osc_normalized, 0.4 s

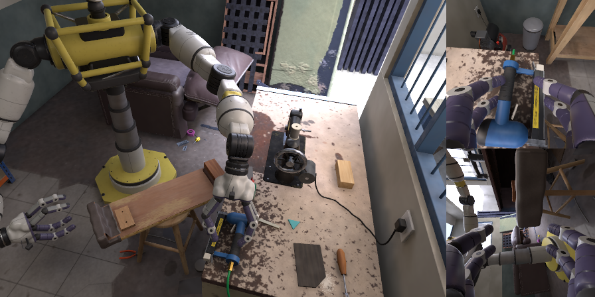R 561 -409 537, -19 97 -14, 2 -14 -99, 135, tips 29 -80 235, 29 81 234, -29 80 234, -29 -81 235. L 1136 165 801, 48 -35 -80, -59 -81 0, 67, tips 30 43 231, 29 -50 233, -29 -65 235, -29 72 234. Camera 1637 -139 1797, -64 34 -69, 44 90 3

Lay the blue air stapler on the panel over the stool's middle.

[-0.002, -0.004, 0.000, 0.000, 0.000, -0.001, -0.34, 0.000, 0.000, 0.000, 0.000, 0.000, 0.000, 0.000, 0.000, 0.000, 0.000, 0.000, 0.000, -0.003, -0.006, -0.002, -0.003, -0.002, 0.002, 0.02, 0.000, 0.097, 0.021, 0.000, -0.229, 0.045, 0.000, -0.162, 0.040, 0.000, 0.153, 0.040]
